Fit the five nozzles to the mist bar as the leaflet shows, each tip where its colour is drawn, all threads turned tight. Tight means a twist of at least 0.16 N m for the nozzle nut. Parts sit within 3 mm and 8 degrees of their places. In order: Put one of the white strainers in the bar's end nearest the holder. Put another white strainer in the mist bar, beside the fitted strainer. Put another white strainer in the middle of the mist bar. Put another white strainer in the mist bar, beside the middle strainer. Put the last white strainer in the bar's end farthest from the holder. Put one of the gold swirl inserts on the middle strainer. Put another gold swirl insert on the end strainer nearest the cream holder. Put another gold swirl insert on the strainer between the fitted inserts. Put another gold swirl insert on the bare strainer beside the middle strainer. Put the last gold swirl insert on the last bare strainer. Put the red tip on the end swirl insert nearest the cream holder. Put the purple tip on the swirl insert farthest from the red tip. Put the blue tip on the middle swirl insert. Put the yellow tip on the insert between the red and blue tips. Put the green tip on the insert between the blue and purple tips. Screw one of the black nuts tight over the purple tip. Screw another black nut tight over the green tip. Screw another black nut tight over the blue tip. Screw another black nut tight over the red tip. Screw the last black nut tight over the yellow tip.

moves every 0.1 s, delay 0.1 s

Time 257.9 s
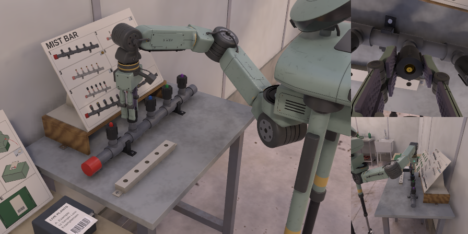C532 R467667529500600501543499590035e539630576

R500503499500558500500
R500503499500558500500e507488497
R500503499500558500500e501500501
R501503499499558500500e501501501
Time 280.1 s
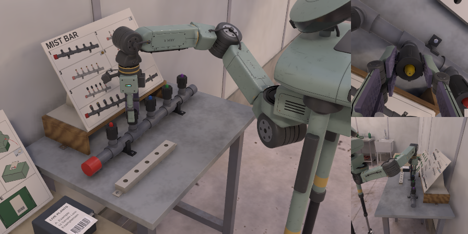C532 R467669529500600500491500400035e542626575

R500500500500554500500e500499500
R500500500500554500500e498503501
R500500500500551500500
R500500500499542500500e502495498
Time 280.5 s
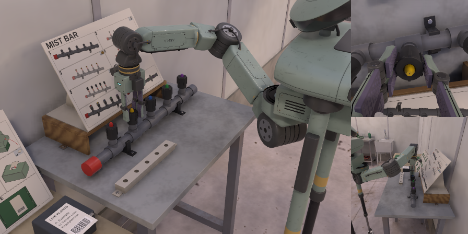C532 R467669529500600500425500434035e542626575

R500500500500532500500e501498499
R500500500500518500500
R500500500500508500500
hold
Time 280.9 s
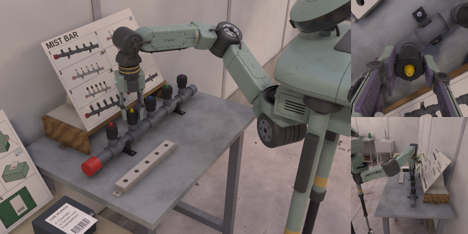C532 R467669529500600500406500466036e542625575

hold
R500500500500501500540
R500500500500501500540
R500500500500501500540
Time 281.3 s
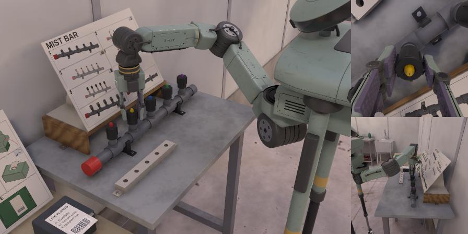C532 R467669529500600500406500467040e543625575

R500500500500500500540
R500500500500500500540
R500500500500500500540
R500500500500500500540
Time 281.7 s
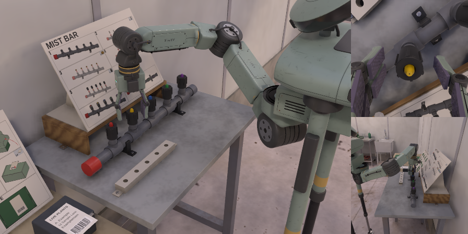C532 R467669529500600500406500467072e543625575

R500500500500500500533
hold
hold
hold
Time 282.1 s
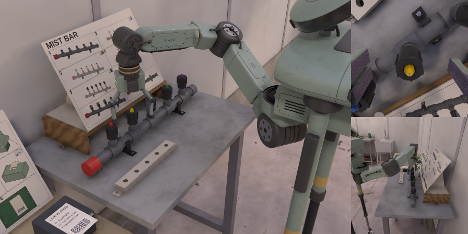C532 R467669529500600500406500467107e543625575

hold
R500498500
R500486500
R501471499
R505461497500496500500
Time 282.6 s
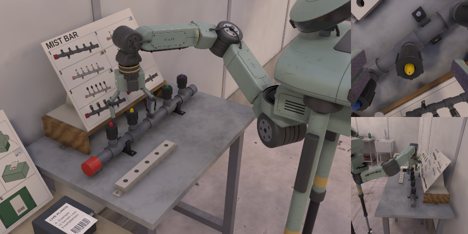C532 R467666529500600500406500467110e543623574

R511460492500492500500e502488493
R521470486500487500500
R531481480500483499500
R536488477500482499500
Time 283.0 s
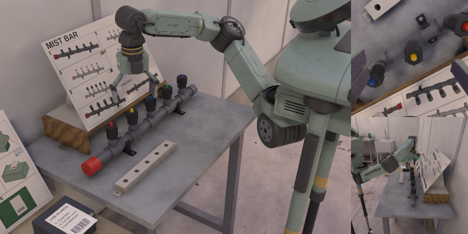C532 R471652526499600500410499457110e544619572

R536491476500482500500
R533492478500483500500
R527494483500486499500
R515497490500492499500
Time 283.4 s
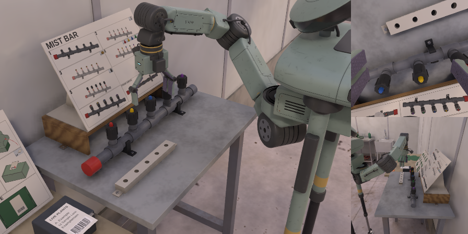C532 R486648516499600500423499436110e549618573

R505499496499497499500
hold
hold
hold
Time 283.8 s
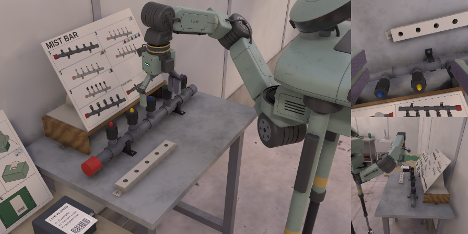C532 R490647514500600500428500430110e549618574

hold
hold
hold
hold
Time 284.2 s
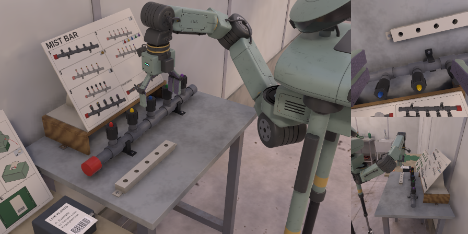C532 R490647514500600500428500430110e549618574

hold
hold
hold
hold
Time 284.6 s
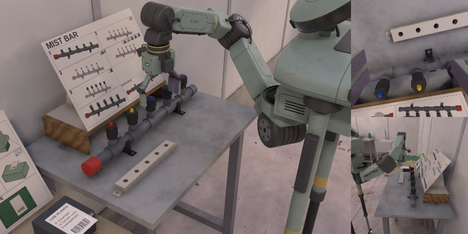C532 R490647514500600500428500430110e549618574

done
